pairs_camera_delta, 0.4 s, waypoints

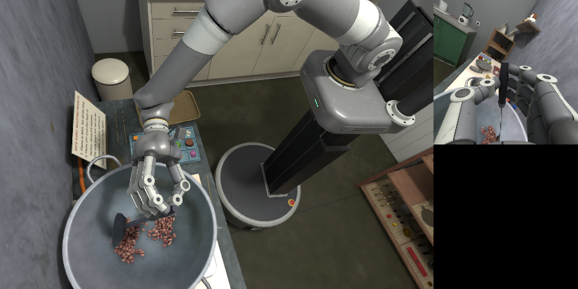R -117 134 512, 17 90 -40, -73 -15 -66, 9, tips 0 -22 175, 30 12 178, 0 11 178, -30 10 177. Base. Camera 950, 18 -48 -86

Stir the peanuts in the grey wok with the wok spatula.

position x=+39 y=+2 z=+6 rotation rx=+0.1 ry=+8.4 rz=-4.6 grip=-9 thumb thumb_x=+0 thumb_y=+29 thumb_z=-14 index index_x=+0 index_y=-16 index_z=-7 middle middle_x=+0 middle_y=-17 middle_z=-8 ring ring_x=+0 ring_y=-15 ring_z=-6 | base forward=+0 left=+0 turn_left=+0.0
